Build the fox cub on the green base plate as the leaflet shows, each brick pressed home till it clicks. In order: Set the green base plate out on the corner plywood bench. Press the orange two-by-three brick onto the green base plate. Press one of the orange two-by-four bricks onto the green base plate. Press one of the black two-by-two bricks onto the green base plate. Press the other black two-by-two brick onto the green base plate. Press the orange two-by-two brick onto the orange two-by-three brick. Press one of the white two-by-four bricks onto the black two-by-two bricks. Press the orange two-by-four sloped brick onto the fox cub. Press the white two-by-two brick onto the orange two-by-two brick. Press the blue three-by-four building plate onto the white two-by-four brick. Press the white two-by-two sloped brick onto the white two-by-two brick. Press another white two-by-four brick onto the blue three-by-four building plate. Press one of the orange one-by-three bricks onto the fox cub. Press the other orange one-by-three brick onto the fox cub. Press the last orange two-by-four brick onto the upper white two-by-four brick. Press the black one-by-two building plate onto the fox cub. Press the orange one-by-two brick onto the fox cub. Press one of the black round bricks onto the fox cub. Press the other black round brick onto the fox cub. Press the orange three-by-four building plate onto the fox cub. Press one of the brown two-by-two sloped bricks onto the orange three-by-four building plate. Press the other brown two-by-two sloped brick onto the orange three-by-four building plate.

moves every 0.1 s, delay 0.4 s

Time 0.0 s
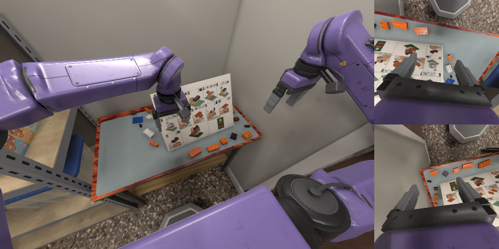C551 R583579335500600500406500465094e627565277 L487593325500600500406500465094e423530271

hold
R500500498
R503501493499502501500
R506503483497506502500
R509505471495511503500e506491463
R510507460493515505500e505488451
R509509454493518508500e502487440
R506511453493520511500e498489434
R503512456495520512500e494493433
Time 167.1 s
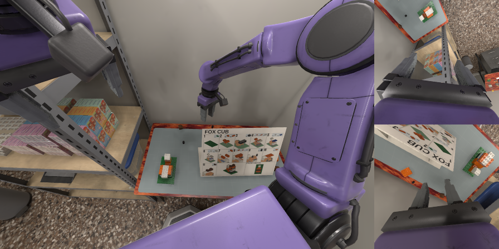C551 R534617357503599488423495437040e560515300 L458537291478596519432499427094e409510229

R577493520508538501500
R578493519508538501500
R579494515506535500500
R580497511504530498500
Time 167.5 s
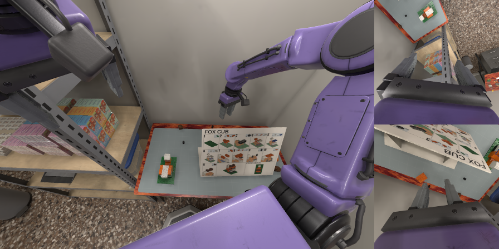C551 R559618364497600494408495462040e570515300 L458536291478596519432499427094e409510229

R581502505501522496500e523512503
R581507499498515494500
R580514492494508492500
R577521485491503491500
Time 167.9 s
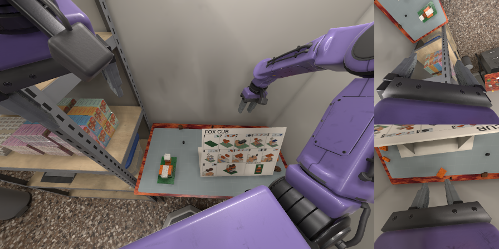C551 R582617370495600502400495498040e578517298 L458536291478596519432499427094e409510229

R572531478489500491500
R564539472487499493500
R551549467486501496500
R538554464486503499500
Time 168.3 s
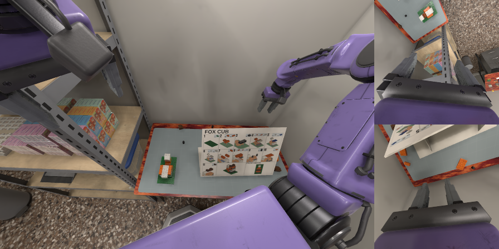C551 R612620369503600498401503516040e586523302 L458536291478596519432499427094e409510229

R525548470
R515535478495502501500
R507518488
R503507494
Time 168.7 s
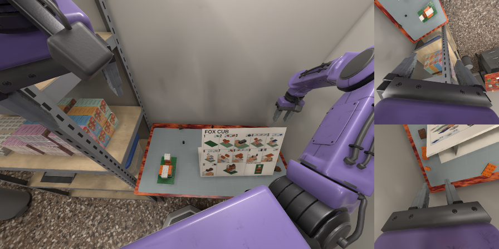C551 R629633360508598485402511515040e592534308 L458536291478596519432499427094e409510229

hold
hold
hold
hold
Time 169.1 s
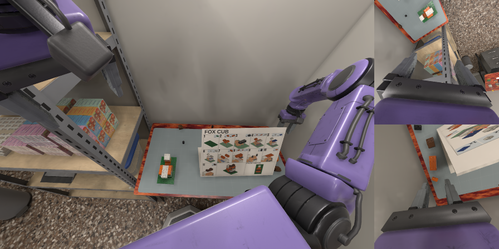C551 R634644353507597478402511517040e595539309 L458536291478596519432499427094e409510229

R502514494499504504500
R505528487498508508500
R506542479497510509500
R505547475496509507500
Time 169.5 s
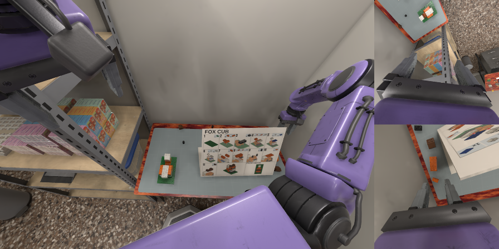C551 R635644353507597478402511517040e596539309 L458536291478596519432499427094e409510229

R503547471496506504500
R503545470497503502500
R503542470498500501500
R504539471499498502500e514521494
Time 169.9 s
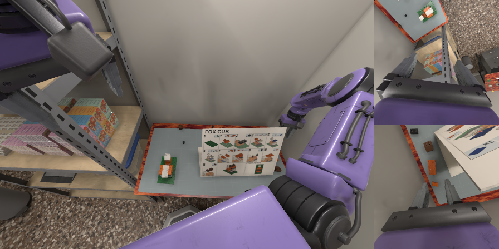C551 R636653348498597475403504524040e602547309 L458536291478596519432499427094e409510229

R503536476502501501500e515518492
R501532482504504501500
R499522489504505500500
R499511495
